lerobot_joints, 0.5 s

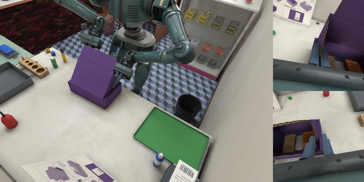R joints 107 17 -124 135 34 -89 129, 418 -68 947, 81 0 -59, 1 -100 2, 20. L joints 77 39 -124 125 -22 -91 119, 475 146 899, 98 -2 -21, -1 -100 3, 2. Torso joints 381. Base. Camera 949 467 1495, -62 -25 -74, -45 89 8
{"right_j1.pos": 106.7, "right_j2.pos": 17.3, "right_j3.pos": -124.5, "right_j4.pos": 135.0, "right_j5.pos": 33.9, "right_j6.pos": -89.0, "right_j7.pos": 128.7, "right_grip.pos": 18, "left_j1.pos": 76.5, "left_j2.pos": 39.2, "left_j3.pos": -124.0, "left_j4.pos": 124.9, "left_j5.pos": -22.3, "left_j6.pos": -90.5, "left_j7.pos": 119.1, "left_grip.pos": 2, "t1.pos": 380.6, "forward.pos": 0.0, "left.pos": 0.0, "turn_left.pos": 0.0}

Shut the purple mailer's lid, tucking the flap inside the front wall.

{"right_j1.pos": 133.6, "right_j2.pos": 31.5, "right_j3.pos": -130.1, "right_j4.pos": 134.8, "right_j5.pos": 64.0, "right_j6.pos": -53.7, "right_j7.pos": 71.9, "right_grip.pos": 46, "left_j1.pos": 76.5, "left_j2.pos": 39.1, "left_j3.pos": -124.0, "left_j4.pos": 124.7, "left_j5.pos": -21.5, "left_j6.pos": -90.3, "left_j7.pos": 118.7, "left_grip.pos": 0, "t1.pos": 380.4, "forward.pos": 0.0, "left.pos": 0.0, "turn_left.pos": 0.0}
